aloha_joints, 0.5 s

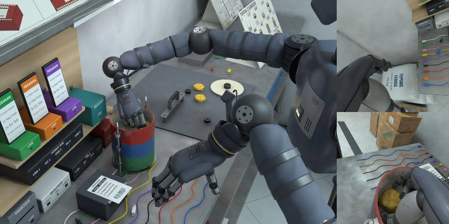R joints 84 37 -101 49 134 -93 -84, 547 -278 145, -34 -5 -94, -15 99 0, 38, tips 15 10 124, 15 84 126, 6 43 73, -10 41 64, -21 39 58. L joints 75 61 -42 124 71 -102 50, 475 270 374, 0 0 -100, -100 0 0, 96, tips 15 12 123, 21 -106 124, 4 -106 125, -13 -107 122, -28 -104 102. Torso joints 787. Base. Camera 575 861 973, -8 -82 -56, -100 8 2
[1.305, 1.065, -0.726, 2.158, 1.238, -1.784, 0.879, 1.00, 0.015, 0.012, 0.123, 0.021, -0.106, 0.124, 0.004, -0.106, 0.125, -0.013, -0.107, 0.122, -0.028, -0.104, 0.102, 1.471, 0.649, -1.763, 0.854, 2.337, -1.627, -1.473, 0.40, 0.015, 0.010, 0.124, 0.015, 0.084, 0.126, 0.006, 0.043, 0.073, -0.010, 0.041, 0.064, -0.021, 0.039, 0.058, 0.787, 0.000, 0.000, 0.000]

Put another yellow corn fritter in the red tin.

[1.305, 1.066, -0.726, 2.158, 1.239, -1.784, 0.879, 1.00, 0.015, 0.012, 0.123, 0.021, -0.106, 0.124, 0.004, -0.106, 0.125, -0.013, -0.107, 0.122, -0.028, -0.104, 0.102, 1.486, 0.657, -1.756, 0.869, 2.335, -1.638, -1.457, 0.41, 0.016, 0.010, 0.124, 0.015, 0.084, 0.126, 0.006, 0.043, 0.074, -0.010, 0.040, 0.065, -0.021, 0.039, 0.060, 0.787, 0.000, 0.000, 0.000]
